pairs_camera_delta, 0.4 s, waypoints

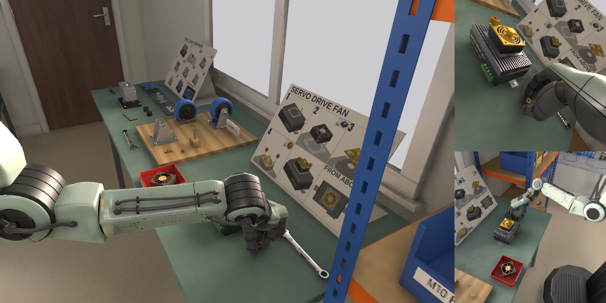R 76 222 756, 0 86 50, 54 -42 73, 23, tips 19 35 148, 31 77 150, 8 77 150, -13 48 80. Camera 592, 0 -86 -50

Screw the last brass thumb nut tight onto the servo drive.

grip=-10 thumb thumb_x=+0 thumb_y=+4 thumb_z=+0 index index_x=+0 index_y=-7 index_z=+0 middle middle_x=+0 middle_y=-7 middle_z=+0 ring ring_x=+0 ring_y=+0 ring_z=+0
